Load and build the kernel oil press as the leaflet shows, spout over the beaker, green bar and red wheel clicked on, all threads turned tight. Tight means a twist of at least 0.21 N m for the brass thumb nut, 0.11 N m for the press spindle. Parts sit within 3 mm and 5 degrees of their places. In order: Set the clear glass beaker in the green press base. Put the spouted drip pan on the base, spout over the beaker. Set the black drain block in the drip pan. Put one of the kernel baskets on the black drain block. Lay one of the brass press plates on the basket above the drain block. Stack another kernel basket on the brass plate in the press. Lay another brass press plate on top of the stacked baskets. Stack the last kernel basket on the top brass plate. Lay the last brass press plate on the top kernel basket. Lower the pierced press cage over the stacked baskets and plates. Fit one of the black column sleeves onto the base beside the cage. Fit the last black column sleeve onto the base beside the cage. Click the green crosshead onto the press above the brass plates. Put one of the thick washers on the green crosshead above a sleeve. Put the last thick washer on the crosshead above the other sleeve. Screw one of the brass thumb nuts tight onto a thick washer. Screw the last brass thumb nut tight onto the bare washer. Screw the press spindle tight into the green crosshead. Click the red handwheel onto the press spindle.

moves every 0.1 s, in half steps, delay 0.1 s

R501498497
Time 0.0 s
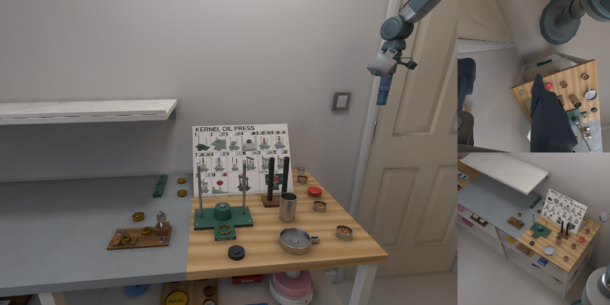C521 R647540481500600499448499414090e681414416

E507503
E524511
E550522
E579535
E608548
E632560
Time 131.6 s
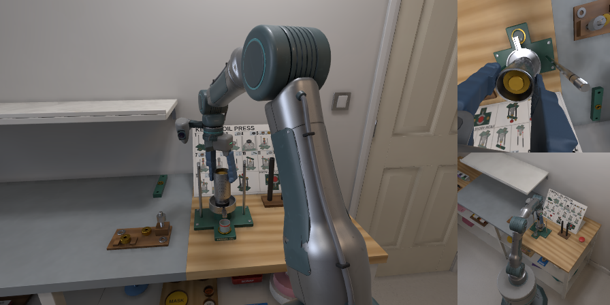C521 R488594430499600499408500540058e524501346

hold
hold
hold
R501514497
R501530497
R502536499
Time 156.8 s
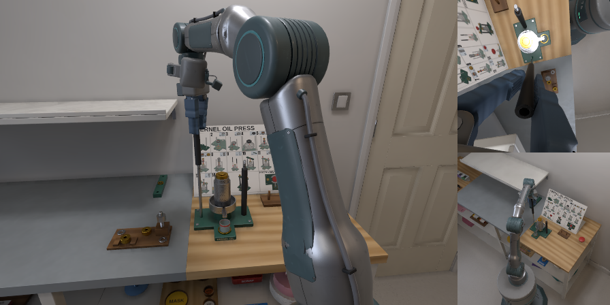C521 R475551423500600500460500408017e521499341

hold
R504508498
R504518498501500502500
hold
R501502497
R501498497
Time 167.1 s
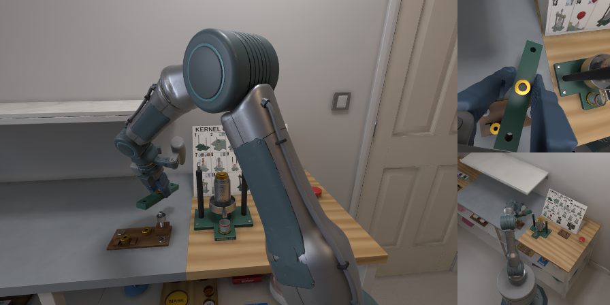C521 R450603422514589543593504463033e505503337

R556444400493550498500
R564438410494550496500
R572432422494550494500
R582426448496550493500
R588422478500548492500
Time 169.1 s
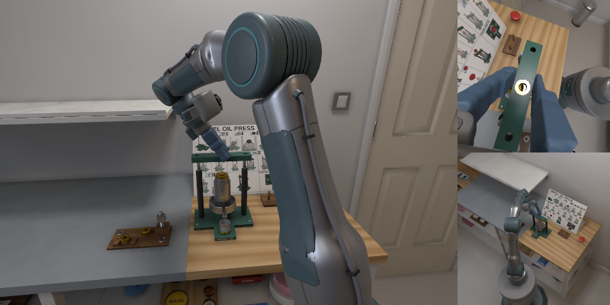C521 R500570418557582506512499401033e517499338

R502498522
R501502526
R502504520502502500500
R501504510
R502504502
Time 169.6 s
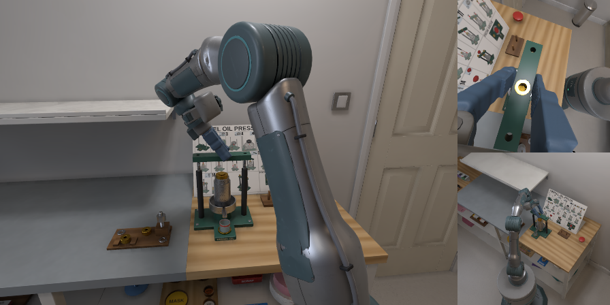C521 R500572423557582505511499401033e516501342

R500502498
R502504498
R500504498
R502506498
hold
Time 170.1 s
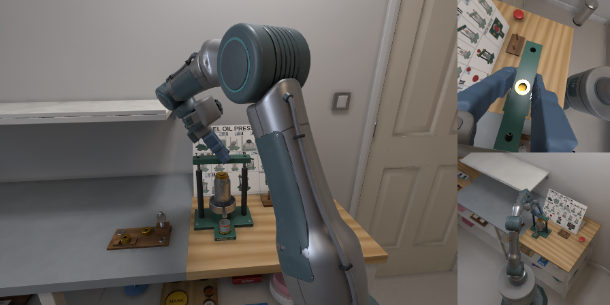C521 R500574424557582506511499401033e515501342

hold
hold
R500506498
R500516498
R502514498
hold
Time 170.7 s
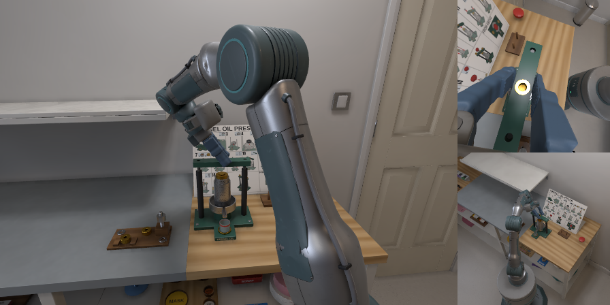C521 R500577424557582506511499401034e515502343

hold
hold
R502496498500500496500
R502494496501500494500
R502494496501500492500
R503494494503500492500
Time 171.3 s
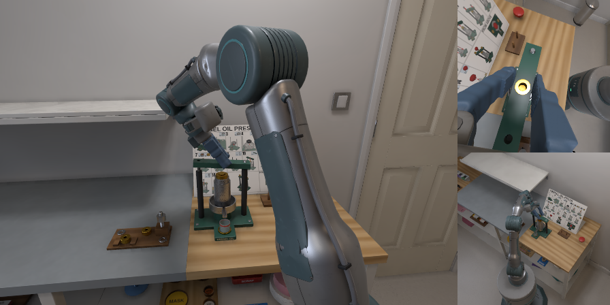C521 R500578424558582506511499401033e515502343

R500494496503500494500
R500492496500500496500
R502492498500500496500
R502492498
R502492498502500498500
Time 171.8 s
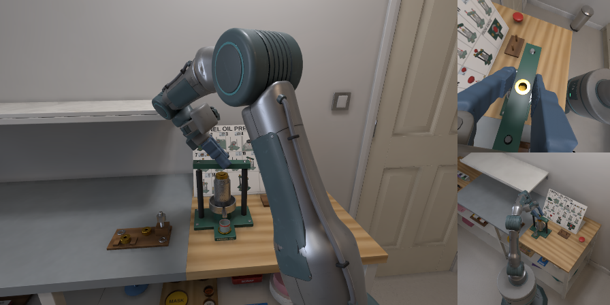C521 R500578423562578506511499401033e513502344

hold
hold
R500502498500500498500
R500508498502500496500
R500512498502500496500
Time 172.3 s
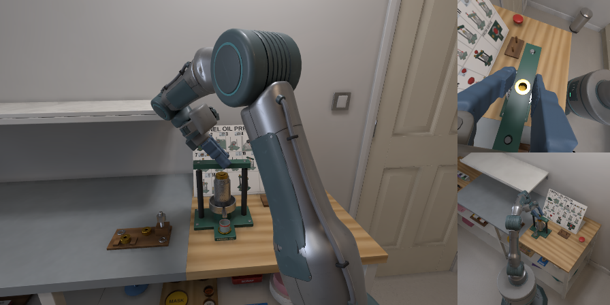C521 R500578423563577507511499401033e513503344

R500510498
R502508498500500500500
R502514498
R502520498
R502522498
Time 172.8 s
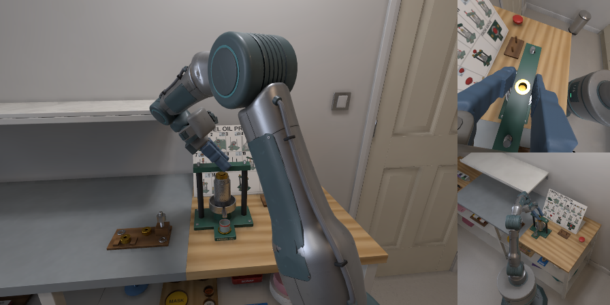C521 R500580423565576507511499401033e511503345

R502524498
R502526498
hold
hold
hold
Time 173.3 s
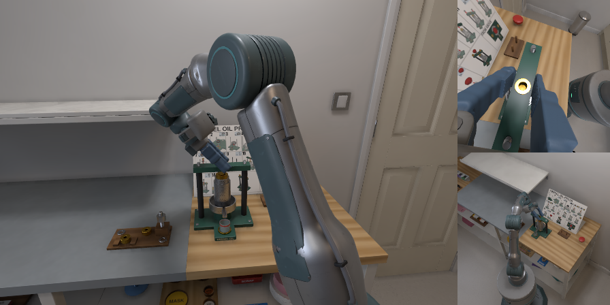C521 R500581423565575507511500401034e511504346

hold
R502522498
R502524498
R502526498
hold
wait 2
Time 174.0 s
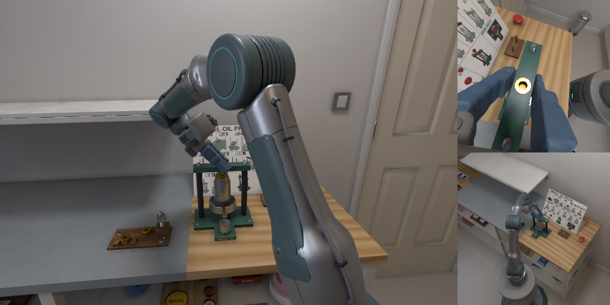C521 R500582423565575507511500401034e511504346

R502514498
R502510498
R502504498
R502498498
R502494498
R502490496
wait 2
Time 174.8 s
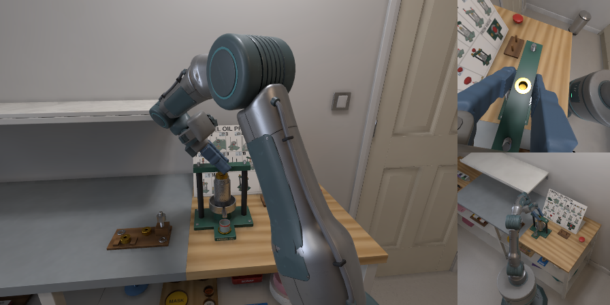C521 R500582423565575507511499401033e511504345

R502492498
R504496498500500500511
R504498498
hold
hold
R500500498
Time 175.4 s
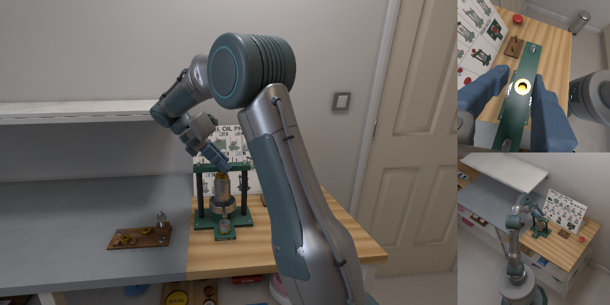C521 R500582423565576507511499401045e511504345

R500500496
R503498494
R503498494
hold
hold
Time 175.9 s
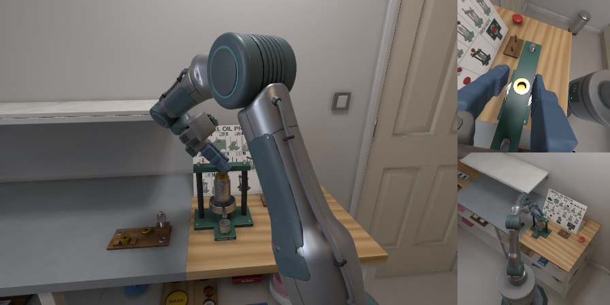C521 R500582423565575507511499401045e511504345

hold
R502478498
R502460496
R502452496
R501458494502502502500
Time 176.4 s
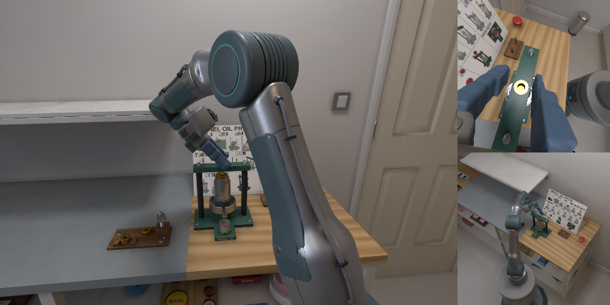C521 R500577423565576507511499401045e512503344

R490468481506506505500
R476476461509514509483
R455490438518524516500
R441502428523536523500
R433520424526544529500
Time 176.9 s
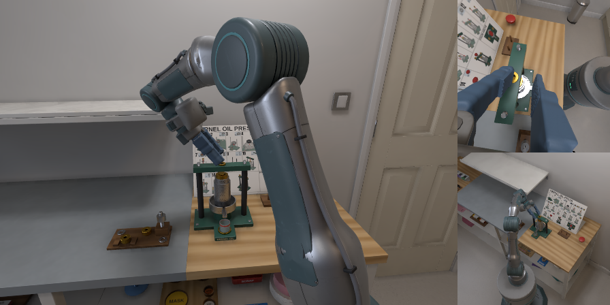C521 R493572414559580507498510400028e514500339

R431536430526548532500
R431552439526554534500
R433560448524556535500
R434568456520558535500
R433570463516560536500
